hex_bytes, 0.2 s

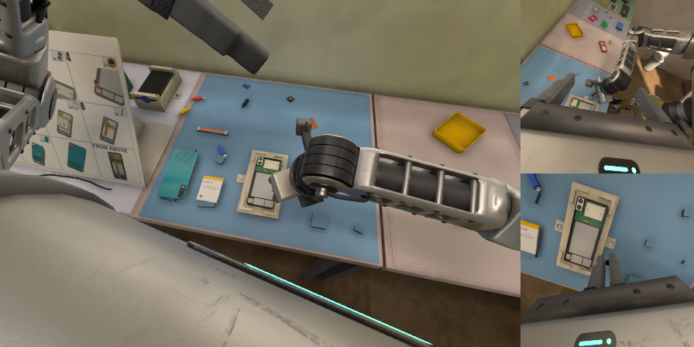R 67 442 219, -10 95 31, 94 -1 33, 9. L -4 121 236, 79 60 -13, -6 -13 -99, 110. Base. Head 22 60. Camera 501, 0 87 50, 100 0 0

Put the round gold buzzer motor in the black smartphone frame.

87D5B489381280881BF16800800800800800800000800800800800800
